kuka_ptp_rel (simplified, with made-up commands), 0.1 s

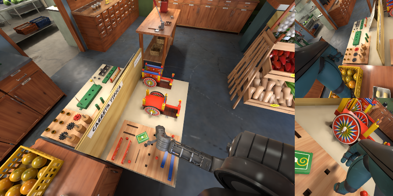R joints -29 14 -12 114 -29 -70 75, 324 -297 962, -1 0 -100, 64 -77 -1, 53, tips 15 13 125, 23 81 126, 6 80 125, -10 41 66. L joints 37 78 6 113 98 -97 2, 420 401 1542, 0 0 -100, -88 47 0, 96, tips 15 12 123, 21 -106 124, 4 -106 125, -13 -107 122. Torso joints 731. Base. Head -48 55. Camera 209 -53 1805, 39 -43 -81, -74 -67 0

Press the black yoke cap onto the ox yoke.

R: PTP_REL {A1 1.68, A2 0.23, A3 -3.12, A4 -1.36, A5 -0.18, A6 1.83, A7 -2.27}
R: GRIP(50.1)
R: SET_index({index_x 0.0, index_y -1.6, index_z 0.0})
L: PTP_REL {A1 0.23, A2 0.06, A3 -0.21, A4 -0.05, A5 0.06, A6 0.01, A7 0.00}
